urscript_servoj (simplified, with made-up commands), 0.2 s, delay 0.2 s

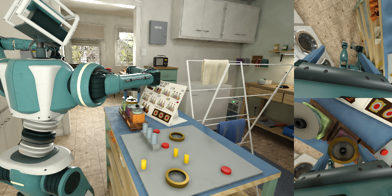R joints 93 39 -91 81 -88 91 -132, 538 -217 150, 0 0 -100, -8 -100 0, 88. L joints 143 53 -121 120 -57 88 -122, 352 221 288, 0 0 -100, 0 -100 0, 110. Torso joints 424. Base. Camera -549 -591 469, 94 23 -25, 25 -97 3
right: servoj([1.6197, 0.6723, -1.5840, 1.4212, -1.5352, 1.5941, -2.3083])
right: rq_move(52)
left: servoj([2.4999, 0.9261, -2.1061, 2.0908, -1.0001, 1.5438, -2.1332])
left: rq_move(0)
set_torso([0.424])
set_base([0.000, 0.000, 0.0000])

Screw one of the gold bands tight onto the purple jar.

right: servoj([1.6131, 0.6721, -1.5860, 1.4204, -1.5393, 1.5869, -2.3089])
right: rq_move(74)
